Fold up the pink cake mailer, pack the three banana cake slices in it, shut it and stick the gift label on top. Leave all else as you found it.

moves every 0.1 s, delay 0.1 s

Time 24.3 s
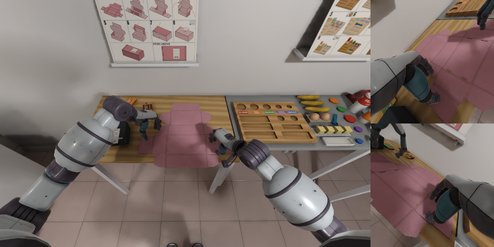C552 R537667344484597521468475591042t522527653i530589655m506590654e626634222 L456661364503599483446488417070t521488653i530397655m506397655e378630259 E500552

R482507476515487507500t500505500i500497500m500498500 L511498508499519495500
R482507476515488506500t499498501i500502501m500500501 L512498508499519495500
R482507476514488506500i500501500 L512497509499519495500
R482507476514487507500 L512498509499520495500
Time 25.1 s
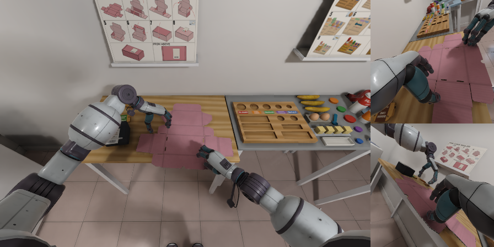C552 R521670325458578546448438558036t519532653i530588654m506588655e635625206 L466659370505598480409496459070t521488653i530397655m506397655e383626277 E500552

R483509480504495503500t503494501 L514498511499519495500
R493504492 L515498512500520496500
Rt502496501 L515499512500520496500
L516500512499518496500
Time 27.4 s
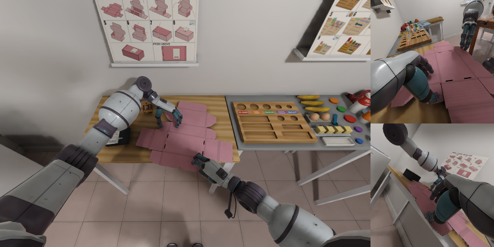C552 R515672319452574547447433552039t522529653i530588654m506588655e635625204 L477667380506594467400507500070t522487653i530397655m505397654e405621300 E500552

hold
Rt499493501e496502497
Lm501500500
hold
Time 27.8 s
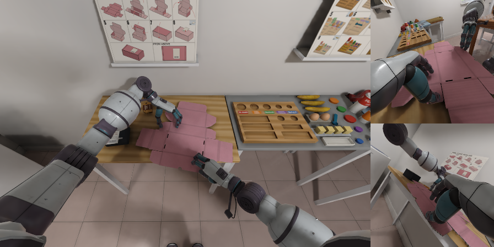C552 R515672319452574547447433552040t522528653i530588654m506588655e634626202 L477667380506594467400507500070t521487653i530397655m505397655e405621300 E500552

Re495504495
hold
Re490506491
Re486508488 Lt501500500
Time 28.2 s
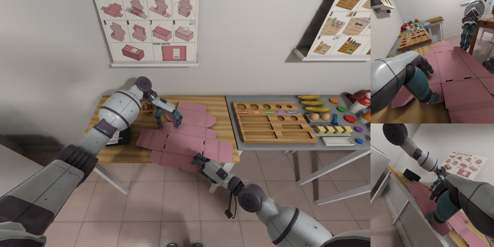C552 R515672319452574547447433552039t522528653i530588654m506588655e632627200 L477667380506594466400507500070t521487653i530397655m506397655e405621300 E500552

Rt498493501e480512482 Lm499500500
Re472515477
Re463519472
Rt498492501e454520470
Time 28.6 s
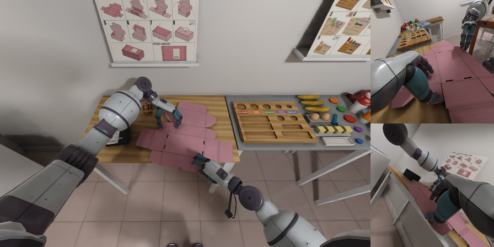C552 R515672319452574547447433552039t521529653i530588654m506588655e624632192 L477667380506594466400507500070t522487653i530397655m505397654e405621300 E500552

Re447521469
R499502501e442520470 L500500501
R500503500e448516477
Re469509487 Lt499500500
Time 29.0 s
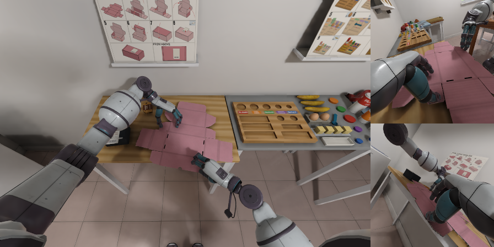C552 R515672319452574547447433552040t521527654i530588654m506588655e604640181 L477667381506594467400507500070t522487653i530397655m505397654e405621300 E500552

hold
Rt500493500 Lm501500500
hold
Rt500493500
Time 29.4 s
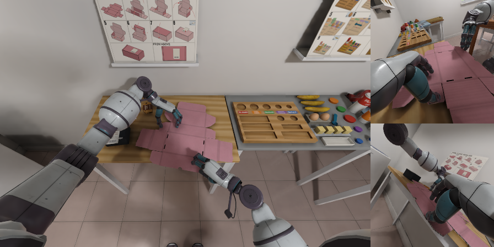C552 R515672319452574547447433552040t521528653i530588654m506588655e596642177 L477667380506594467400507500070t522487653i530397655m506397654e405621300 E500552

R500499500t500493501
R500492499
R498491496500503500500
R494495491500508501500
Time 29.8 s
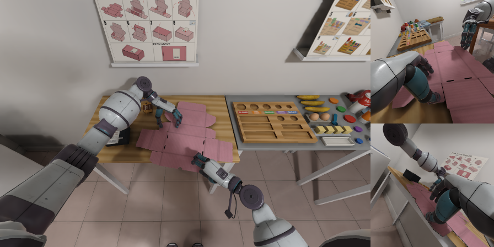C552 R515670319453574547447433552043t521525654i530588654m506588655e596641177 L477667380506594466400507500070t521487653i530397655m506397654e405621300 E500552

R490500486500512501500t500497500
R488502483500514500500t501499500
R491505487500512500500t501502500
R496511495t501505499
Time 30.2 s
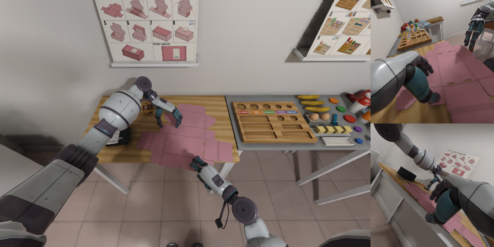C552 R512670314460574554457433560046t521522654i530588654m506588655e583640165 L477667380506594467400507500070t521487653i530397655m506397654e405621300 E500552

R500513501
Rt500503500
hold
hold
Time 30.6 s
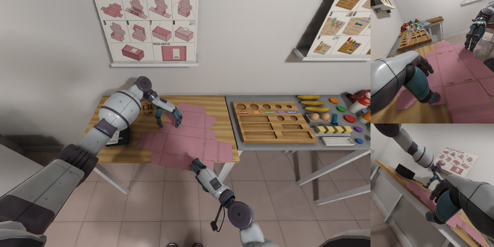C552 R511673313462574556459433561041t522527653i530588654m506588655e579640162 L476667380506594466400507500070t521487653i530397655m506397654e405621299 E500552

R499500499500500499500
hold
hold
R501501500
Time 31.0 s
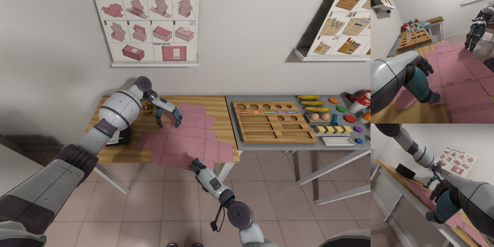C552 R512673313463574556458433561040t522527654i530588654m506588655e579640162 L477667380506594467400507500070t521487653i530397655m506397654e405621300 E500552

L502502501498503500500
L504506504494507500500
L507509507491511499500
L509511508490512499500
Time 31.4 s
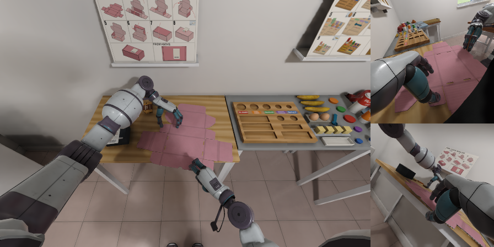C552 R512674313463574556458433561040t522527654i530588654m506588655e580640162 L477669381504592461400507506070t521487653i530397655m506397654e409620303 E500552

L508510507492510500500
L504509503
L500508500
L499510498
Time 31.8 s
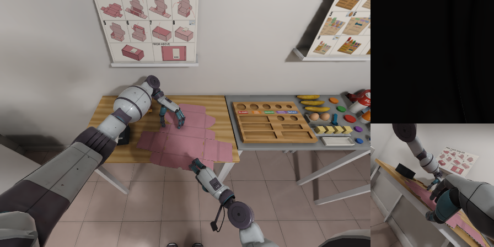C552 R511674313463574556458433561040t522527654i530588654m506588655e579640162 L479672383500588453402509516071t522488653i530397655m506397654e420614313 E500552

L499511498
Lm499500500
hold
Lt497500500
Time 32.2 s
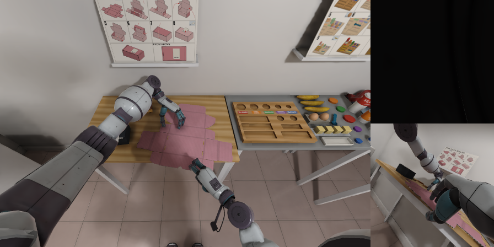C552 R512674314463574556458433561040t522527654i530588654m506588655e579640163 L480672384499589454402508517070t523487653i530397655m507397654e421614314 E500552

Lt496500500
R500497506500499500500 Lm498500501
R502495512500498500500 Lt495500500
R505494516500496500500e508508517 L499511498499498499500m498500501
R508497514500495500500 L499511497499497499500m498500501
